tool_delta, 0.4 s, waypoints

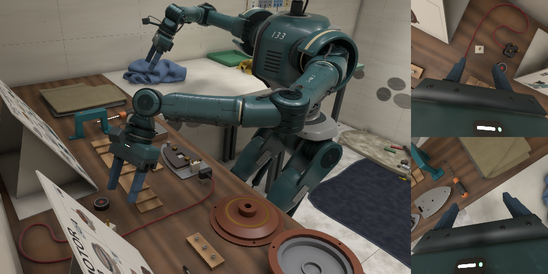R -203 377 1286, -47 87 -13, -26 0 97, 100. L -168 472 600, -27 89 -35, -78 1 63, 60. Base. Camera 558, 2 48 88, 100 -4 0

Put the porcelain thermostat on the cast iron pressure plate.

R500500500 L522493521509506483500 B500500500
